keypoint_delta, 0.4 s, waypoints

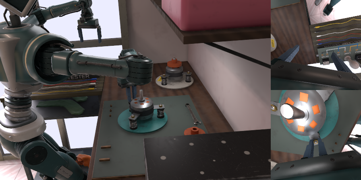R -53 563 1076, 0 100 0, -89 0 -45, 16. L -283 372 1462, 0 100 0, -93 0 36, 110. Base. Camera 1455, -3 44 90, 100 6 0

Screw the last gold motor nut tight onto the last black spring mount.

R500499500489501526511501472 L500500500 B500500500
